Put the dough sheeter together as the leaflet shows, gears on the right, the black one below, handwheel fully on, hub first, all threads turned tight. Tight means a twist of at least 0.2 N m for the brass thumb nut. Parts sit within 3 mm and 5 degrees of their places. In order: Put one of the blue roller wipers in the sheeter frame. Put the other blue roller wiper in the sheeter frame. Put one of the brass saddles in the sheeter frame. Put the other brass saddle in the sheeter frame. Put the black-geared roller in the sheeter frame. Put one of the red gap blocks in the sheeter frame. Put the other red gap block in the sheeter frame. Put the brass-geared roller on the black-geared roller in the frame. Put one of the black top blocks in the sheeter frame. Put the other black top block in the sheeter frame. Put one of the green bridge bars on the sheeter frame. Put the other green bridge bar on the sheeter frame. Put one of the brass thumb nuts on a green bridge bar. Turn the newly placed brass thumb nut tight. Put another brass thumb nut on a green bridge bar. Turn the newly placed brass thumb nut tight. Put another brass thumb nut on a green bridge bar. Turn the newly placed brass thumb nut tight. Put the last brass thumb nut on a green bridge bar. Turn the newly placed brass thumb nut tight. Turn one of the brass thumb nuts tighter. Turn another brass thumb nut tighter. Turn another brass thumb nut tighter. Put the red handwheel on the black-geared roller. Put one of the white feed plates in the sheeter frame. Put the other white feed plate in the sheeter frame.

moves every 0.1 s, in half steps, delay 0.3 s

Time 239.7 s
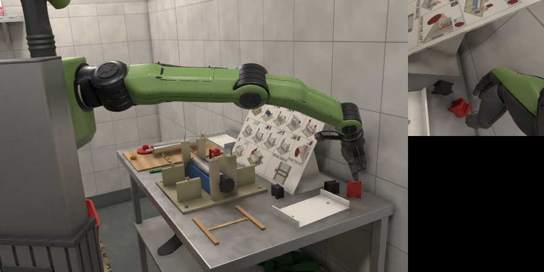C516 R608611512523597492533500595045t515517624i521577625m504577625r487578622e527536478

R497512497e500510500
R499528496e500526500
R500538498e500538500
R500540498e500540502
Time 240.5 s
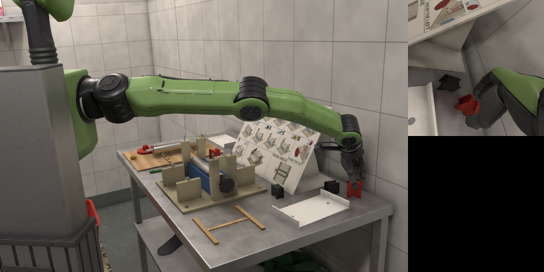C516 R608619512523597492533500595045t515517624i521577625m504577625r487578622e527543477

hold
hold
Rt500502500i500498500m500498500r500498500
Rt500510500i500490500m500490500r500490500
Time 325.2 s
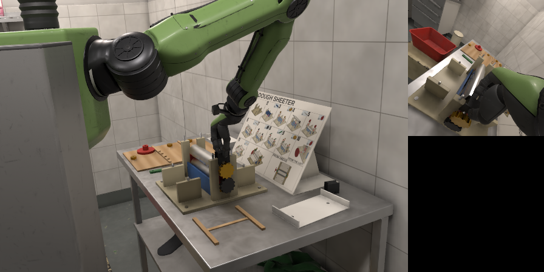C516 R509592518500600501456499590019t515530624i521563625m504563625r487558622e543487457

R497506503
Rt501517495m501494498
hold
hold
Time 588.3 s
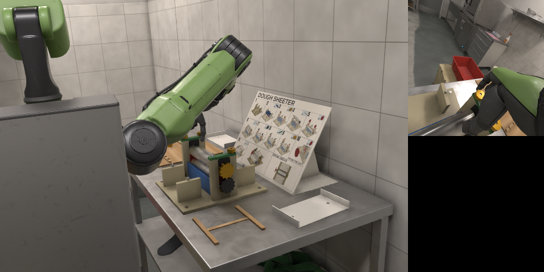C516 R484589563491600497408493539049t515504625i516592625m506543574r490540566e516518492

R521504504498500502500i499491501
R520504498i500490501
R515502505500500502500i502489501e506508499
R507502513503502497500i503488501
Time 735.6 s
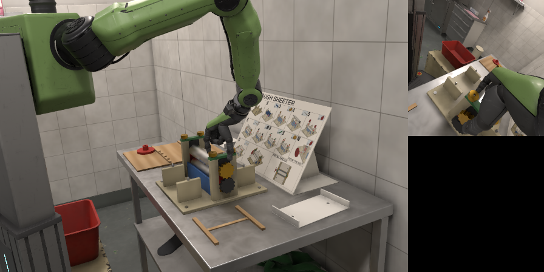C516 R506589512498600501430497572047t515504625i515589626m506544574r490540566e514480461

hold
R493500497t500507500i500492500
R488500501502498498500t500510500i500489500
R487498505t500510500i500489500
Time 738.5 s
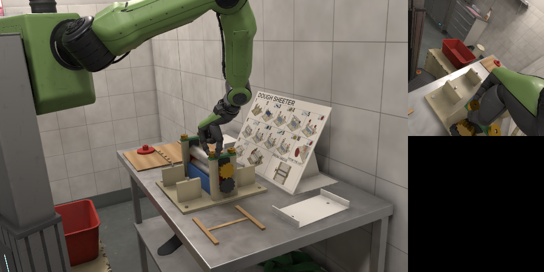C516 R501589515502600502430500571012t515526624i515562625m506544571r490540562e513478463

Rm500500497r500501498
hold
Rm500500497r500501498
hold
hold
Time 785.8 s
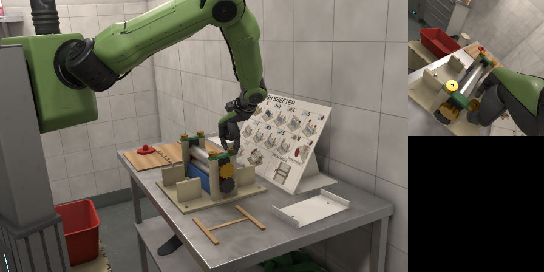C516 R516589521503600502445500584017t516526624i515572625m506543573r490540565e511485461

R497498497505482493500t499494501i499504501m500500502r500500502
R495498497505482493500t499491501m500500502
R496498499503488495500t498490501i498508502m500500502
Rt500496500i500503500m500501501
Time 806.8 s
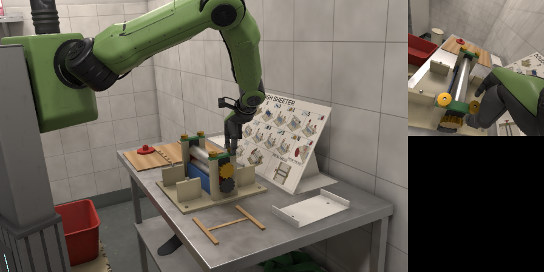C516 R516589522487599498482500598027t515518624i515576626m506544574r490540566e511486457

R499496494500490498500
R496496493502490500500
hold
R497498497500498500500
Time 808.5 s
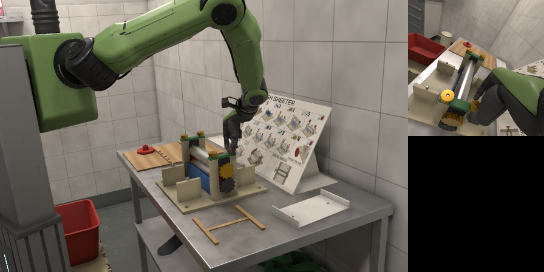C516 R515588521488599498471499596015t515525624i515565625m506544574r490540566e511486457

Rt501518494i503481493m500500497r500500498
Rt503529488i505471486r500500497
Rt503533486i506468484m500500497
Rt503533485i507467482m500500497r500500497
Rt502535483i507464479m500500497r500500497
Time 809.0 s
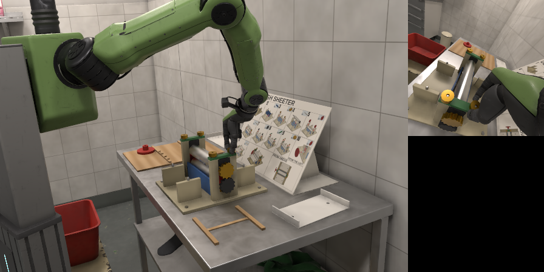C516 R515588521488599498471499596009t516529624i516561625m506544573r490540565e511486457

Rt502538480i508461476m500500497
Ri509461476m500500497r500501497
R502498498t501537480m500500497
Rm500500497r500501497
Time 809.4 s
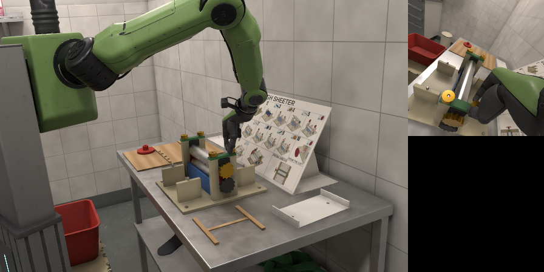C516 R515588521487599498471499596005t520533623i516560625m507544569r490540561e511486457

hold
Rm500500497r500501498
R500498500
hold
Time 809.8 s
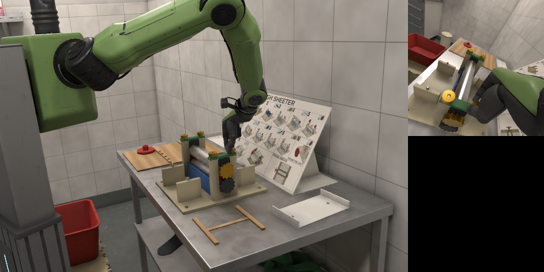C516 R515588521488599498471499596003t521534623i516560625m507544565r490542558e511486457

hold
hold
hold
hold
hold
hold
hold
R500498498
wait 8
R500498500500502500500
R500500500500504500500
R500500500500504500500
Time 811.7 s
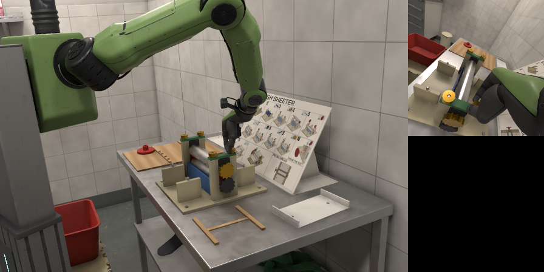C516 R514588521488599498471498596003t521534622i516560625m507544563r490542556e511486457

hold
hold
Rt499520492i504479491
Rt500501500i500500501
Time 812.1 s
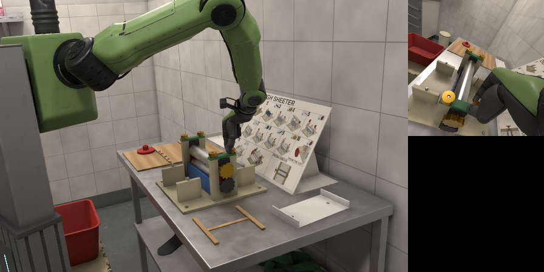C516 R514589521488599498474498596003t521534623i516559625m507544563r490542556e511486457

Rt500499500i500501500
Rt500498500i499502500
Rt499498499i499503499
Rt497493500i499508500m500500502r500499502
Rt495486501i499512500m500497504r500499505
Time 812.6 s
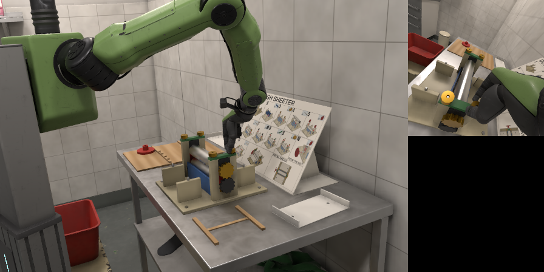C516 R515588521488599498474498596008t522531623i516562625m507544563r490542556e511486457

Rt495488501m500499507r500499505
Rt496494501i500506500m500500506r500499506
Rm499501506r500499505
Rm499501504
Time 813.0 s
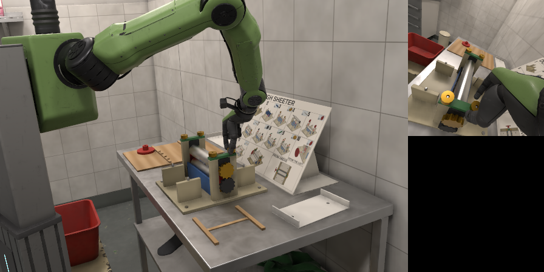C516 R515589521488599498474499596021t518521624i515571625m507542566r490541560e511486457

Rr500500502
Rm500500502
hold
hold
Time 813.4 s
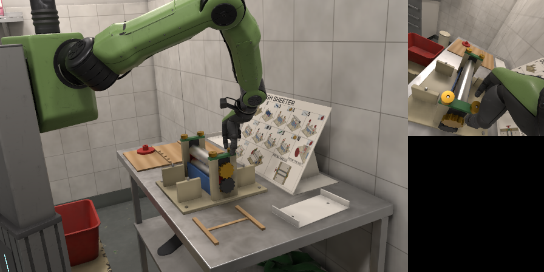C516 R515589521488599498474499596027t515518624i515575625m506543573r490540565e511486457

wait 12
R497498497500494500500
R497496495500490500500
R497498495502490500500
R497498495502490500500
R497496495502490500500
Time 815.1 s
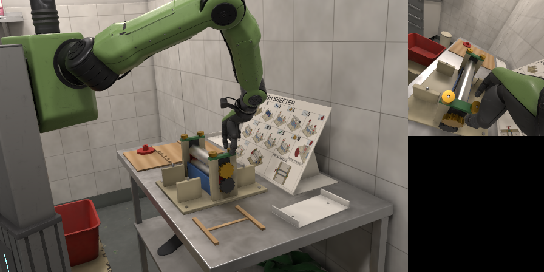C516 R514588521488599498471499596027t515518624i515575625m506543574r490540566e511486457

R497498497500494500500
hold
R500500498
hold
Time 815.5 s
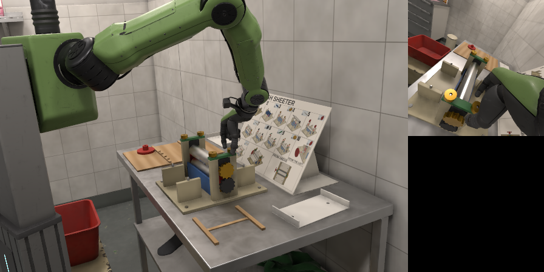C516 R514588520488599498464498593027t515518624i515575625m506543574r490540566e511486458

hold
Rt500504500i500497500
Rt500505500i500496500
Rt500505500i500496500
Rt500504500i500496500
Rt500504500i500496500
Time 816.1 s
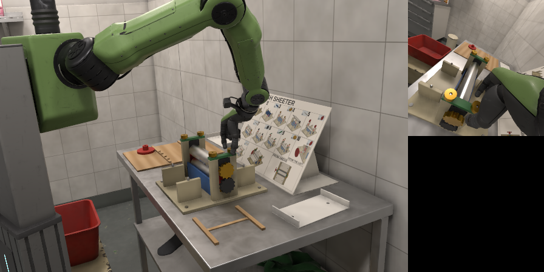C516 R514588520488599498464498593026t515518624i515575625m506543574r490540566e511486458

Rt500504500i500496500
Rt500504500i500496500
Rt500504500i500496500
Rt500504500i500496500
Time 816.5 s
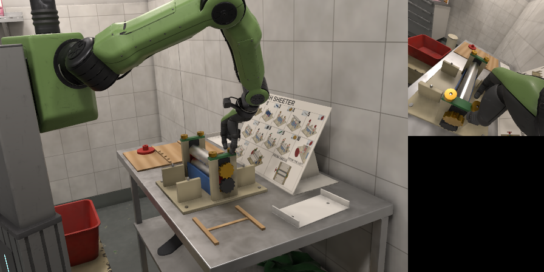C516 R514588520488599498464498593018t516524624i515570625m506543574r490540566e511486458

Rt500504500i500496500
Rt499504500i500496500
Rt499500500i500496500
Rt500507498i501494498
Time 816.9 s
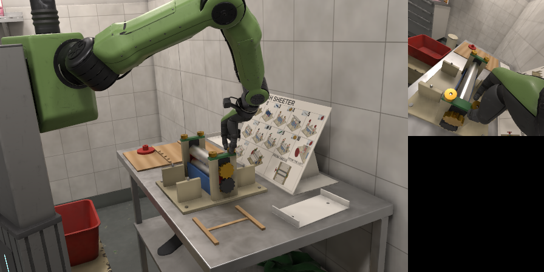C516 R514588520488599498464498593011t516529624i516566625m506543574r490540566e511486458

Rt501518494i502483494m500500497r500500497
Rt502522492i503480492
Rt501521492i503481492m500500497r500500497
Rt502524491i504479491m500500497r500500497
Rt502526489i504476489m500500497
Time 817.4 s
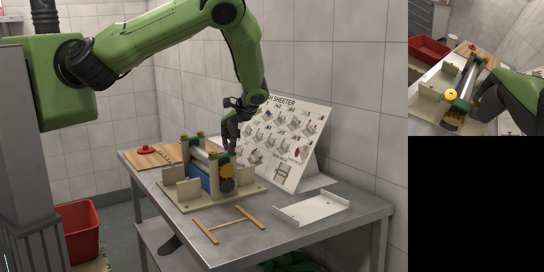C516 R514588520488599498464498593006t516532624i516561625m506543574r490541565e511486458

R502498500t503530486i505474487m500500497r500500497
Rt503532483i504474484m500500497r500501497
Rt503534480i505473482m500500497
R506500501t503535479i506472481m500500497r500501497
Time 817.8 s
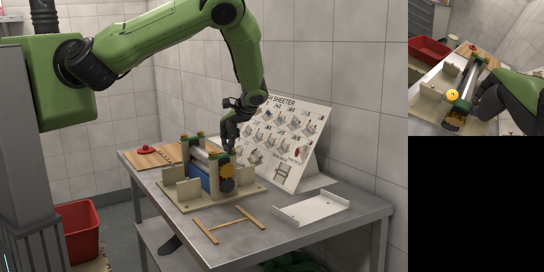C516 R513588520488599497464498593000t517537623i518554623m506543569r490541561e511486458

Rt497499502i498508504m500500508r500499508
Rt497501502
Ri498506504
Rt498504500i499503502
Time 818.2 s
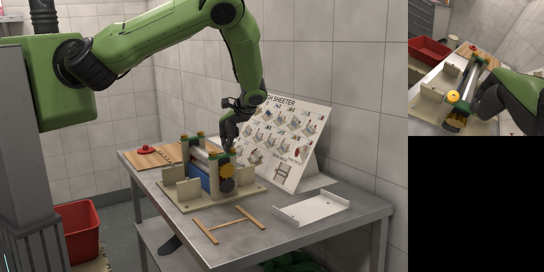C516 R513588520487599498464498593000t518540623i518549621m506543567r490541559e511486458

Rt499514495i502490496m500500499r500500499
R506502499500504500500t500529485i505474486m500500497r500500497
R506502501t503540473i509463474
Rt502532478m500500497r500500497
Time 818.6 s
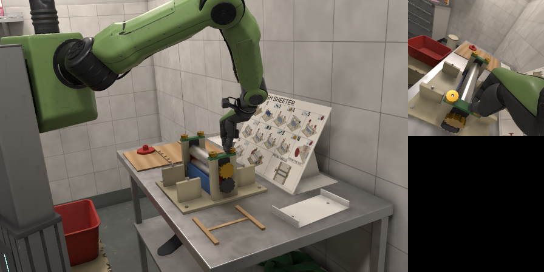C516 R513588520488599498464498593000t519542624i516555625m506543574r490540566e511486458

R504500499500502498500i508465476m500500497r500500497
R505498497t492491504i499506502m500500503r500500503
R502500498500500500500t492501500i501493498m500500503r500500503
Rt495517491i505477488m500501500r500501500
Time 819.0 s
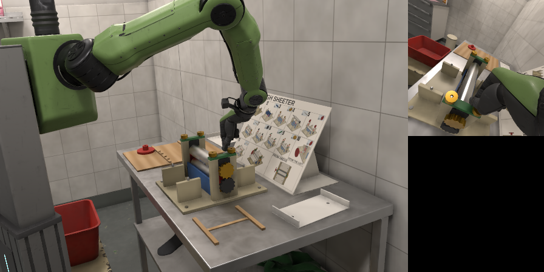C516 R513588521487599497466498594000t524552620i517552623m506543570r490540562e511486458

Rt499532478i509461474m500500497r500500497
Rm500500497r500500497
Rm500500497r500500497
Rt499527481m500500498
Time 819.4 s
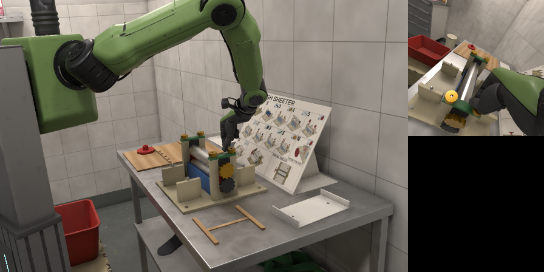C516 R513588521487599497466498594000t525552620i516554624m506544571r490541563e511486458

Rt494516489i506474483r500500499
R505500495t491489503i500499498m500500502r500500503
Rt487465508i497525505m500500505r500499506
Rt488466508i497530506m500500505
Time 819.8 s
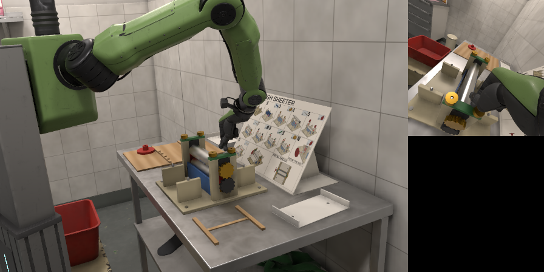C516 R512588521487599497465498594000t528559616i518545620m506544568r490541560e511486458

Rt488464508r500500503
hold
Rt495489501
Rt498497500
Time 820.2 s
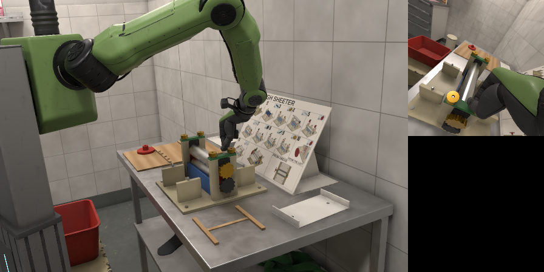C516 R513588520487599498466498594000t523537622i517559623m506544573r490540565e511486458

Rt499499500i500501500
hold
hold
hold
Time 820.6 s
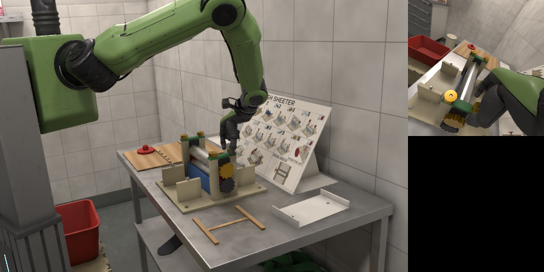C516 R513588521487599497466498594026t515518625i515575626m506544574r490540566e511486458

hold
hold
hold
hold
hold
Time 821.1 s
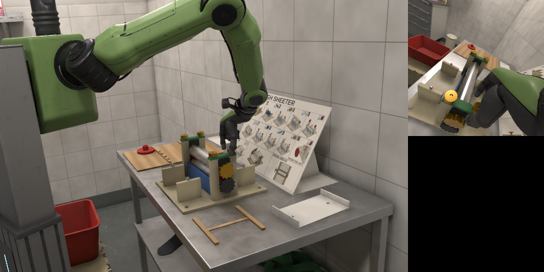C516 R513589521487599497466498594027t515518625i515575626m506544574r490540566e511486458

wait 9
R500500498500504500500
R500500498500506500500
hold
R498498498
hold
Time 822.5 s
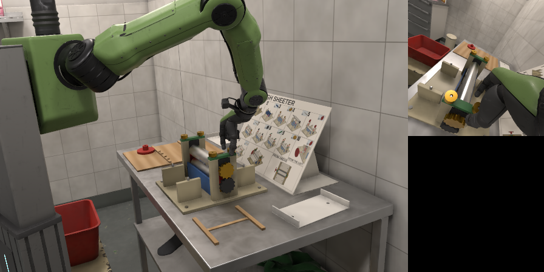C516 R513589521487599497467498594027t515518625i515575626m506544574r490540566e511486458

hold
hold
hold
Rt500505500i500495500
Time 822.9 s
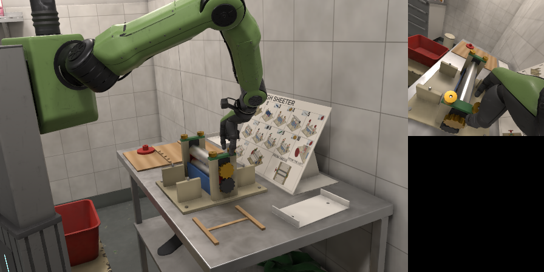C516 R513589521487599498468498595027t515518625i515575626m506544574r490540566e511486458

Rt500506500i500494500
Rt500506500i500494500
Rt500505500i500494500
Rt500504500i500494500
Rt500505500i500494500
Rt500505500i500494500
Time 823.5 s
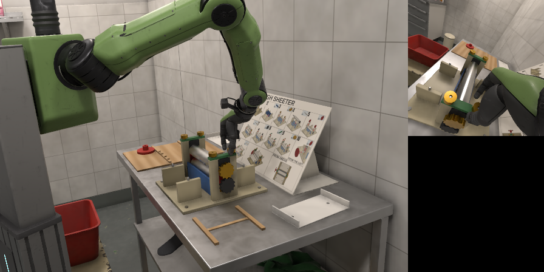C516 R513589521487599498468498595019t515523625i515570626m506544574r490540566e511486458

Rt499505500i500494500
Rt499500500i501493500
Ri501493500
Rt500499499i501493499
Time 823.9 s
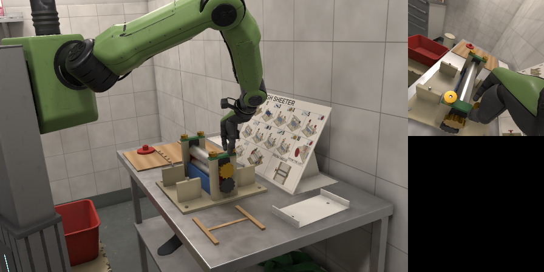C516 R513589521487599498468498595010t515528625i515563626m506544574r490540566e511486458

Rt501509498i501492497
Rt502521494i503482492m500500497r500500497
Rt502524492i504480490
Rt502524491i504480490m500500497r500500497
